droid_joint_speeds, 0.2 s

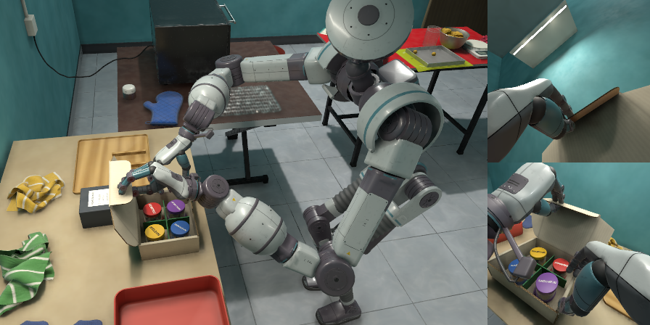R joints 100 40 -75 112 46 -62 69, 749 19 93, 0 31 -95, 98 19 7, 60, tips 21 18 153, 30 99 155, 6 99 155. L joints 57 23 -26 109 -49 -37 66, 885 168 228, 95 8 -30, -30 0 -95, 0, tips 22 -50 153, 30 -69 155, 6 -69 154. Torso joints 363. Base. Camera 803 1108 1047, -21 -76 -62, -97 22 5

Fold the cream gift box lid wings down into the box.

[0.00, 0.00, 0.00, 0.00, 0.00, 0.00, 0.00, 0.49, 0.001, -0.006, -0.002, 0.000, 0.000, 0.000, 0.000, 0.000, 0.000, 0.00, 0.00, -0.01, -0.01, -0.02, 0.00, 0.02, 1.00, 0.000, 0.000, 0.000, 0.000, 0.000, 0.000, 0.000, 0.000, 0.000, 0.000, 0.000, 0.000, 0.00]
